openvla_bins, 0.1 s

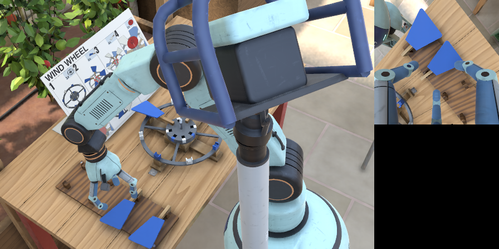R -192 191 1233, 26 75 60, -93 3 37, 82, tips 0 -49 146, 42 24 146, -43 24 147. Base. Camera 1157, -2 -66 -75

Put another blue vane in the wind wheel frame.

126 140 132 123 121 122 147 128 128 128 128 128 128 128 128 128 128 128 128
